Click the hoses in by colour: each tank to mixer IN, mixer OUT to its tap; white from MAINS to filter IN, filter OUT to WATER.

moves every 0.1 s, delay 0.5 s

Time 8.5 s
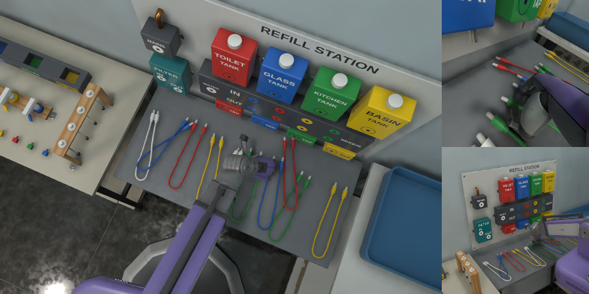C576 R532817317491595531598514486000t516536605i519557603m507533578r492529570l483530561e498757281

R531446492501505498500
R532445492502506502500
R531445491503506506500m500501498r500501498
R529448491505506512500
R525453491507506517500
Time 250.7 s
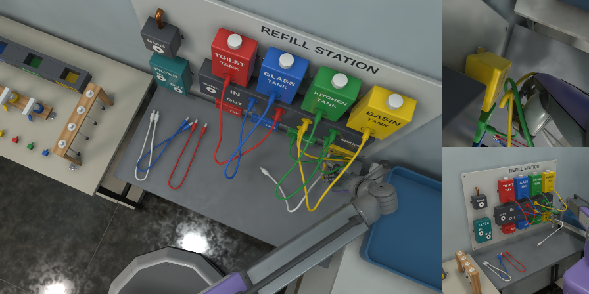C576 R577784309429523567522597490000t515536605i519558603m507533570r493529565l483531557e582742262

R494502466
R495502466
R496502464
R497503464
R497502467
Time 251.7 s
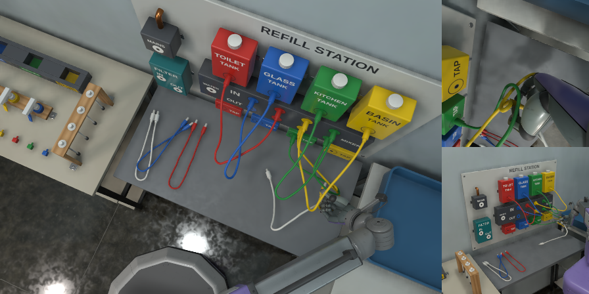C576 R573787283430523567523597490000t515537605i519558603m507533570r493529565l483531557e576744238

hold
hold
hold
hold
hold
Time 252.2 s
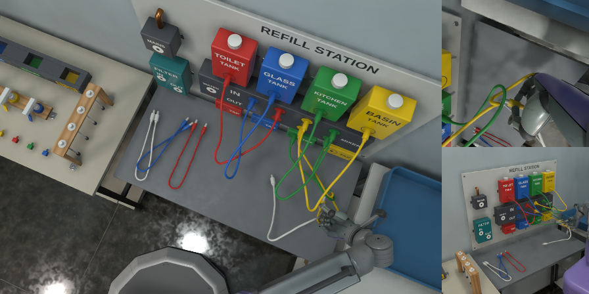C576 R572787275429523567523597491000t515537605i519558603m507533570r493529565l483531557e575744233

hold
hold
hold
hold
hold
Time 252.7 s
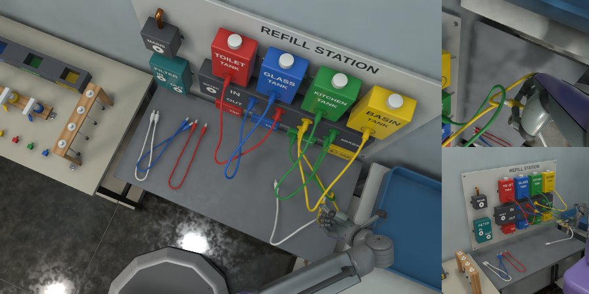C576 R572787275429523567523597490000t515537605i519558603m507533570r493529565l483531557e576744233

hold
hold
hold
R500497500501502502500
R500494499502504504500
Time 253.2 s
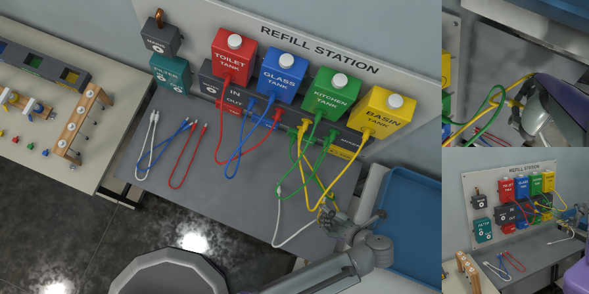C576 R572787275429523567523597490000t515537605i519558603m507533570r493529565l483531557e576744233

R499488499504507507500
R498483498507510509500
R497478498509513512500
R497474498510514514500
R496472498511515516500
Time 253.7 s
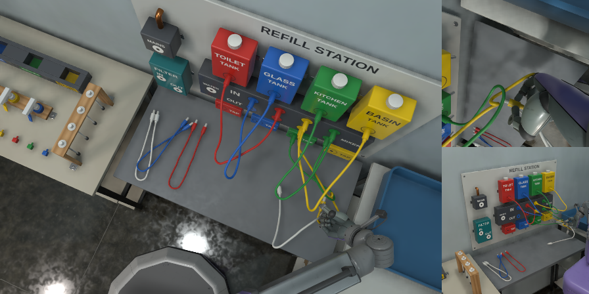C576 R572787275430521568521597491000t515537605i519558603m507533570r493529565l483531557e576744232

R496472498511515516500
R496475498510514514500
R497478498509511512500
R498484498506508509500
R499490499504505506500
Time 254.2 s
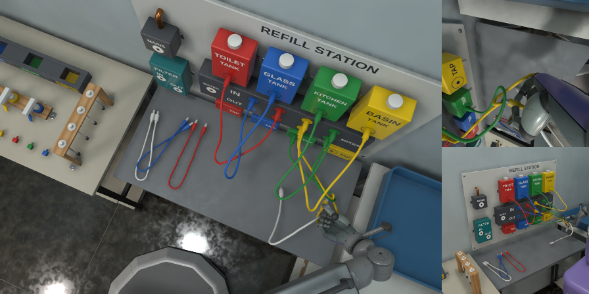C576 R571776275442500582502600502000t515537605i519558603m507533570r493529565l483531557e573744223

R499495499
hold
hold
R500499500
hold
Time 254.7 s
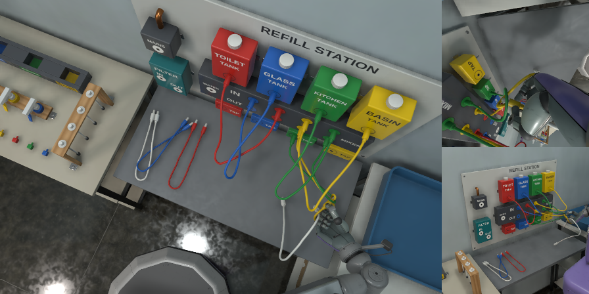C576 R571765275462478590483597517000t515537605i519558603m507533570r493529565l483531557e567744216

hold
hold
hold
hold
hold
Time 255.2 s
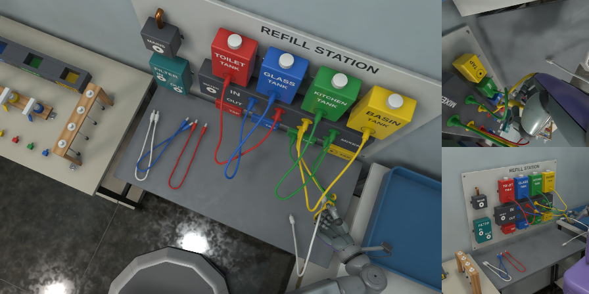C576 R571765275463476590482597519000t515537605i519558603m507533570r493529565l483531557e567744216

hold
hold
hold
hold
hold
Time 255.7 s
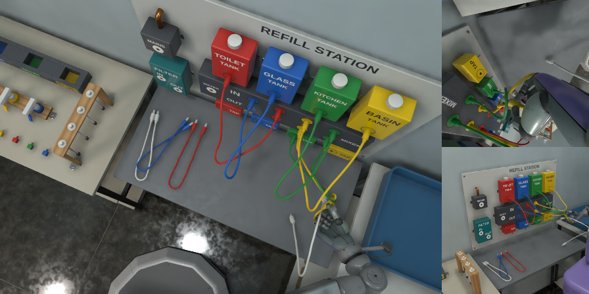C576 R571765275463476590482597519000t515537605i519558603m507533570r493529565l483531557e567744216

hold
hold
hold
hold
hold
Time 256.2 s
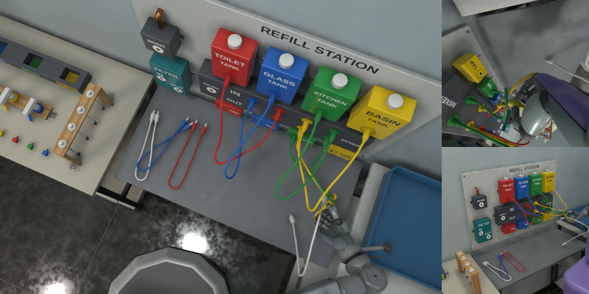C576 R571765275463476590482597519000t515537605i519558603m507533570r493529565l483531557e567744216

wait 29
R500502500499499498500
R500506500498497496500
R501512501496494494500
R503518502493491491500
R504524503491488487500
R504527503489486485500
R504528503488486485500
R504527505488486485500
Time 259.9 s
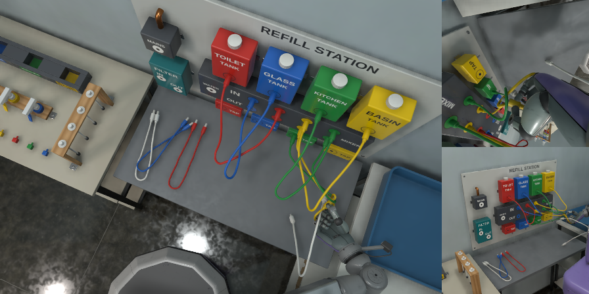C576 R571766275460479589485597516000t515537605i519558603m507533570r493529565l483531557e569744217

R504522512490488487500
R505516519491490490500
R504509527493493494500
R504503534494496496500
R503498539496498498500
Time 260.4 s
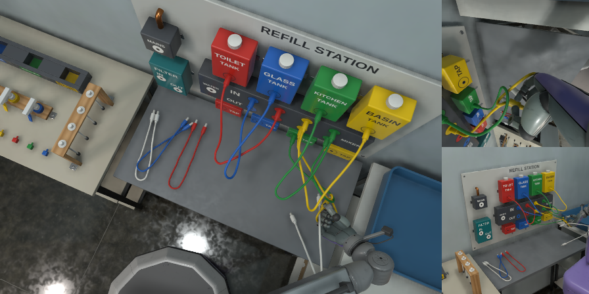C576 R572780276439504579506600499000t515537605i519558604m507533570r493529565l483531557e575745227

R504495541497499499500
R504495539
R504495536
R504496529
R504496522
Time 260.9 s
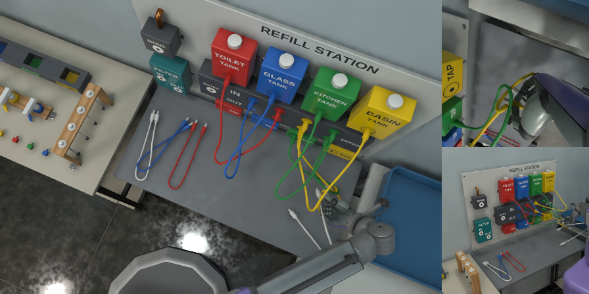C576 R574787288430523568520597488000t515537605i519558604m507533570r493529565l483531557e579744246

R502497515
R501498509
hold
hold
hold
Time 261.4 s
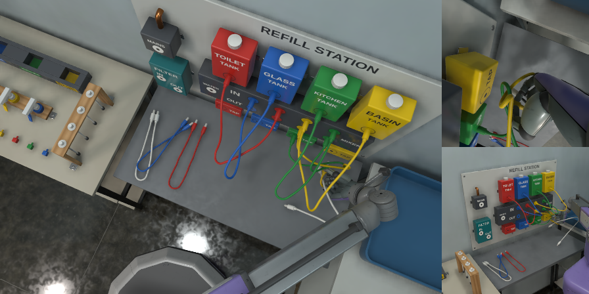C576 R577786305430524567520597486000t516537605i519558604m507533570r493529565l483531557e582742261

hold
hold
hold
R499498500499500500500
hold
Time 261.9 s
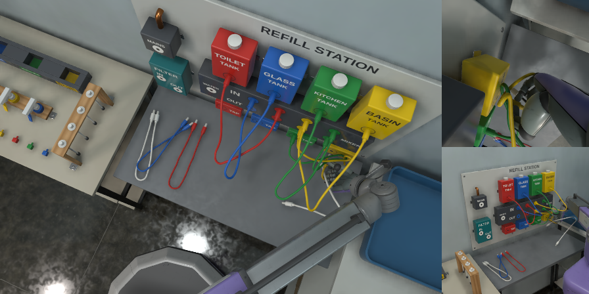C576 R578785309430524567520597486000t516537605i519558604m507533570r493529565l483531557e583742264

hold
hold
hold
hold
hold
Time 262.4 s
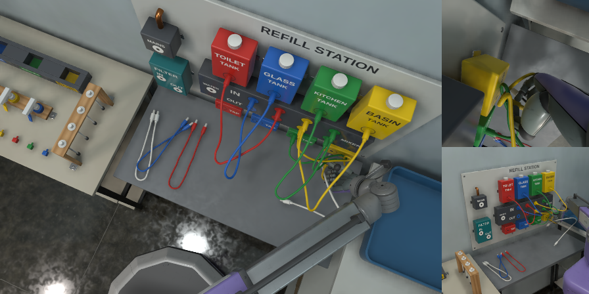C576 R578785309430524567520597486000t516537605i519558604m507533570r493529565l483531557e583742264

hold
hold
hold
hold
hold
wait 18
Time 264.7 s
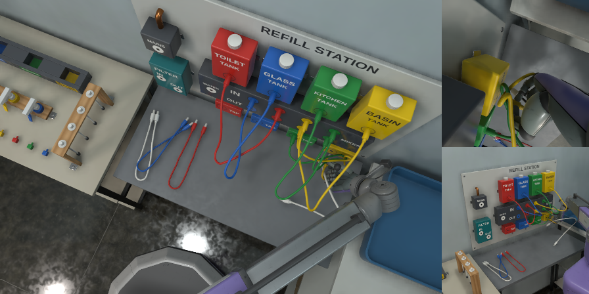C576 R578785309430524567520597486000t516537605i519558604m507533570r493529565l483531557e583742264

hold
hold
hold
hold
hold
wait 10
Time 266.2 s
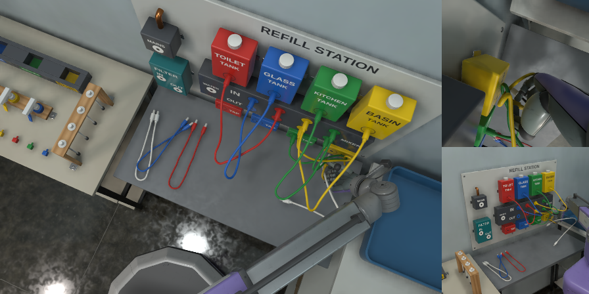C576 R578785309430524567520597486000t516537605i519558604m507533570r493529565l483531557e583742264

hold
hold
Rt506527476i506475477r499500498
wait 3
R499501500
R500504500499499500500
R501506501498498500500
R501505502498497501500
R501502503
R501498504
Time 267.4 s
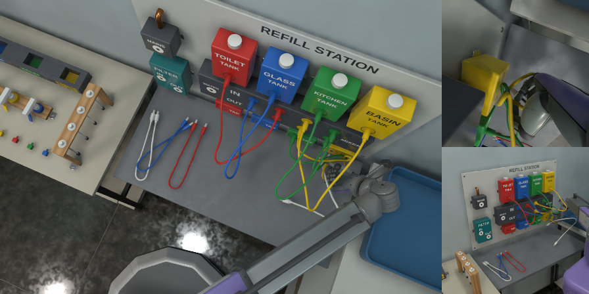C576 R578785309430524567520597486000t517537605i519558604m507533570r492529564l483531556e583742264

R501493503
R500491502
R499492500
R499494500
hold
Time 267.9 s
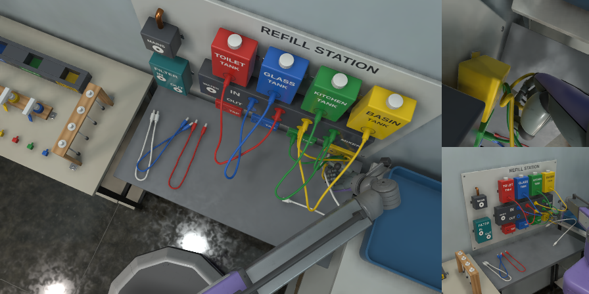C576 R578787310428524564519597485000t517537605i519558604m507533570r492529564l483531556e585744266

R500497500
hold
hold
hold
hold
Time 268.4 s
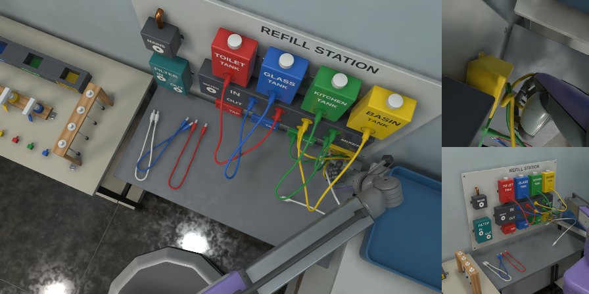C576 R579785310428525564519597485000t517537605i519558604m507533570r492529564l483531556e585741267

hold
hold
hold
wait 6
R499499499502500498500
R499499499504500497500
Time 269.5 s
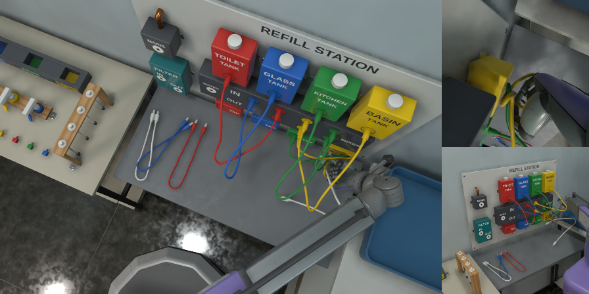C576 R579784310428524564519597485000t517537605i519558604m507533570r492529564l483531556e586741267

R499499500505500497500
R500499503504500498500
R501499505503500499500
R502499506
R502499507
R502499508
R502499508
hold
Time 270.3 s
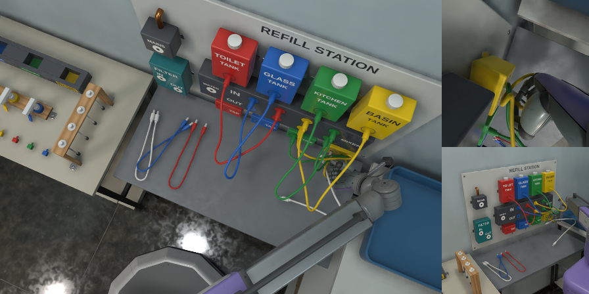C576 R579784311428523566523597491000t517537605i519558604m507533570r492529564l483531556e585742265

R500499504
R500499504
hold
hold
hold
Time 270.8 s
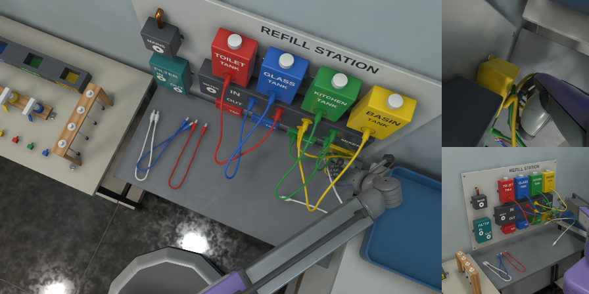C576 R580784313428522566523597492000t516537605i519558604m507533570r492529564l483531556e586742267

hold
Rt506528477
Rt506525481i506477481m500500502r500500501l500500502
Rt504514490i503488491m500500503r500500504l500501505
Rt503499497i500502499m500501511r499502510l500501508
